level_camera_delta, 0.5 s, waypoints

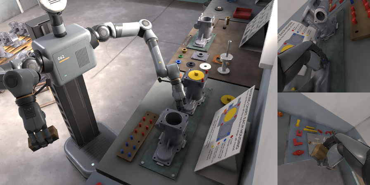R -380 659 515, 0 100 -1, 41 0 -91, 42, tips 16 14 124, 26 73 125, 6 73 124, -15 73 120. L 170 997 953, 17 98 -10, -13 12 98, 1, tips 16 -37 123, 24 -54 125, 6 -56 124, -14 -43 57. Base. Camera 1040, -5 67 74, 100 7 0

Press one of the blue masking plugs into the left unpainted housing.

R504502498500500501485t504535491i498483496m500489496r501496499 L501498500501500502499t503474489i499514494m500511494r500499500 B500500500
